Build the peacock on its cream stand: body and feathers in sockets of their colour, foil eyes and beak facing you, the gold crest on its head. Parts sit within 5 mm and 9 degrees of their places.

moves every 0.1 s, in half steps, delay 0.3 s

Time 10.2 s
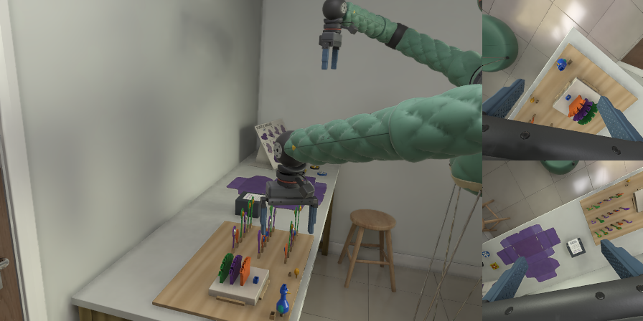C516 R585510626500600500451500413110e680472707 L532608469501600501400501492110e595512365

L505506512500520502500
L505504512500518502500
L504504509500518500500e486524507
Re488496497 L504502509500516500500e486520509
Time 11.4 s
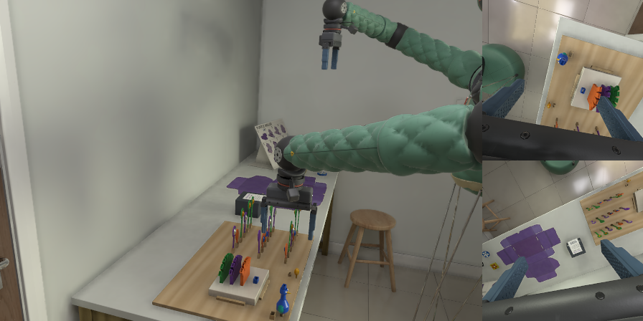C516 R585510626500600500451500413110e680471707 L533612474500600500404500528110e591520367

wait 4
L506494501
L506492501
hold
hold
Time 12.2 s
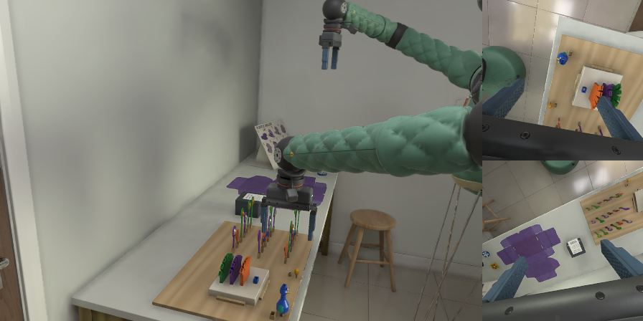C516 R585510626500600500451500413110e680471707 L533612474500600500405500530110e591520368

hold
L503514497500502502460
L502534492500506502460
L499562485500510500460
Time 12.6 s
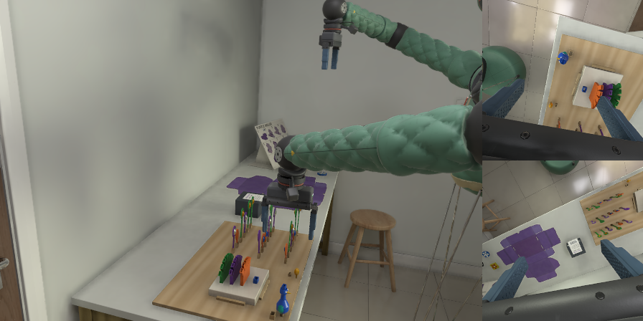C516 R585510626500600500451500413110e680471707 L533611475500600500405500530110e591520368

R504498501 L498582481500512500460
L500592484500512500462
L503586488500512500500
L503576495500510502500
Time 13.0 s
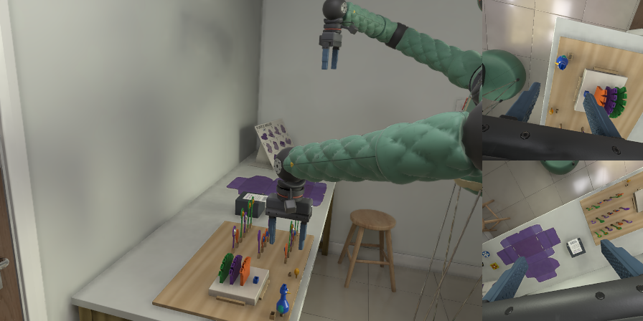C516 R585510626500600500451500413110e680471707 L533621472500600500406500535055e591521368

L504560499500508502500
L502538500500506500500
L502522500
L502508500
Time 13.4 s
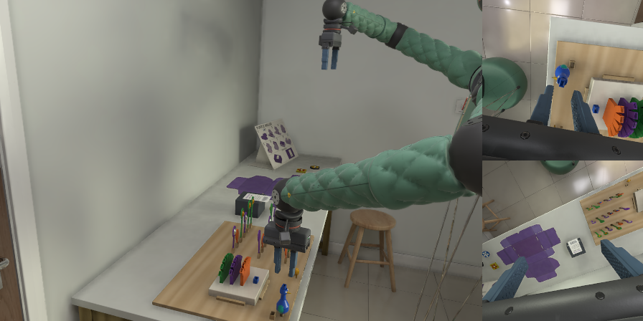C516 R584510626500600500451500413110e680471707 L533639470500600500409500542028e588528370

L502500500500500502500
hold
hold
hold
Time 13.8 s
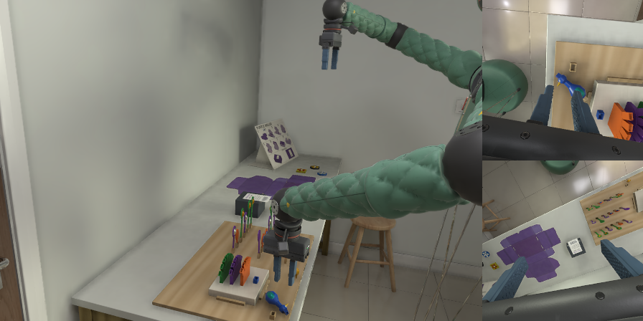C516 R585510626500600500451500413110e680471707 L533644470501600500410500544028e587531371

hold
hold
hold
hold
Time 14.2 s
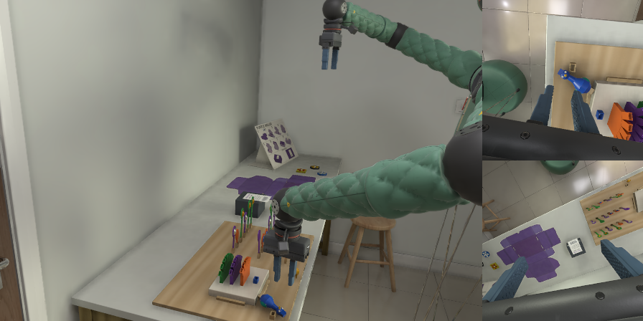C516 R585510626500600500451500413110e680471707 L533644470500600500410500544028e587531371

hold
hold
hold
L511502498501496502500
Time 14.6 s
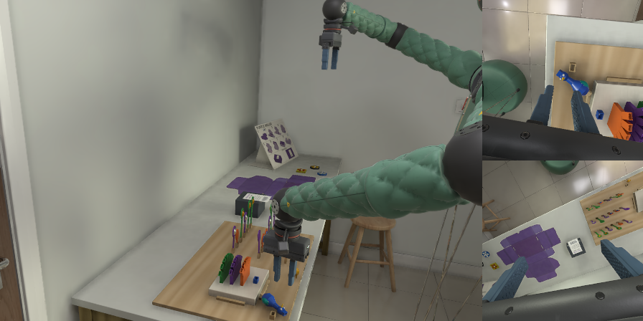C516 R585510626500600500451500413110e680471707 L533644470500600500410500544028e587531371

L517506496503490505500
L522508495506482510500
L522508495509476514500
L522508495510470519500
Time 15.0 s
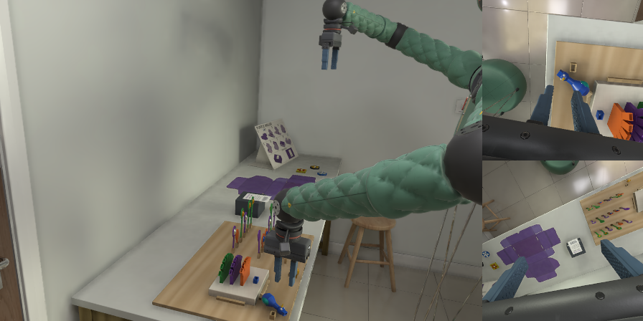C516 R585510626500600500451500413110e680471707 L534644470499600501409499542028e588531371

L522508495512468519500
L521508497514468518500
L517508496517468516500
L515512497517468516500
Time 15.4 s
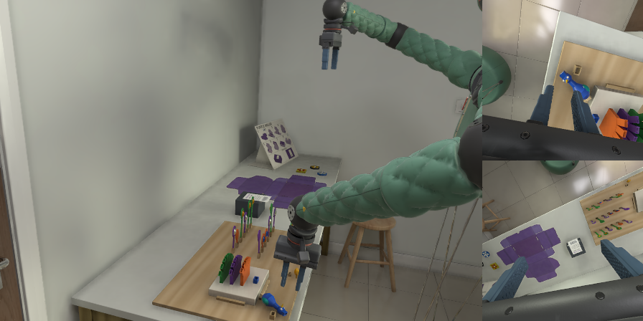C516 R585510626500600500451500413110e680471707 L537647469488599506404487525028e591527368

L515514497517468516500
L513516499519470515500
L509516498521470515500
L506518499521470513500
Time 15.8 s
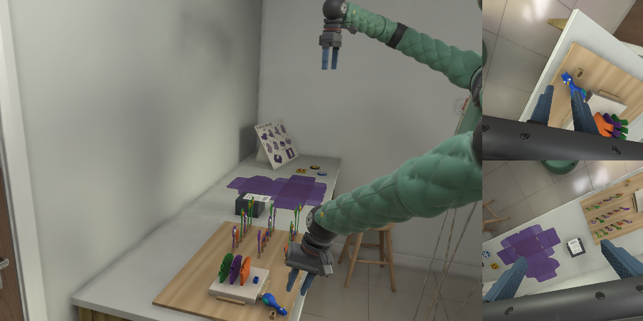C516 R585510626500600500451500413110e680471707 L540650468474596512403474500028e593523366

L503518503521470513500
L497516505521470513500
L495516505523470514500
L493514504526472512500
